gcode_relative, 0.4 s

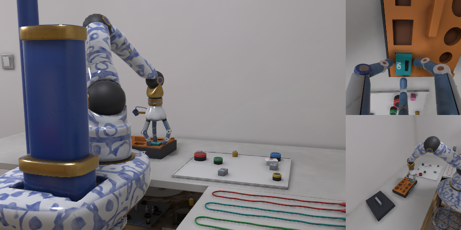R 517 31 68, 3 0 -100, 86 -51 2, 52, tips 0 -34 146, 30 17 147, -30 17 146. Base. Camera -862 -522 401, 93 32 -15, 33 -94 -1

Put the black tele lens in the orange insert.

G91 G1 X5.7 Y-44.6 Z28.5 A-0.9 B-0.4 C-0.5 S46.5
M100 (thumb) 0.0 2.3 0.0
M100 (index) -2.6 -1.8 0.1
M100 (middle) 0.5 -0.9 0.1
